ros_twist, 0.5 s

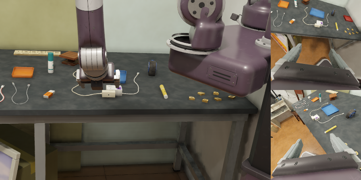R 258 -274 241, 70 40 -59, 45 -89 -7, 94. L 359 205 201, 50 -61 -62, -72 -68 9, 94. Base. Camera -418 939 630, 60 -70 -38, -73 -68 9

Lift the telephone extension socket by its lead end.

right_twist: {linear: {x: 0.004, y: 0.000, z: -0.001}, angular: {x: 0.00, y: 0.00, z: 0.00}}
right_gripper: {position: 0.094}
left_twist: {linear: {x: 0.004, y: 0.000, z: -0.002}, angular: {x: 0.00, y: 0.00, z: 0.00}}
left_gripper: {position: 0.094}
cmd_vel: {linear: {x: 0.194, y: -0.042}, angular: {z: 0.000}}
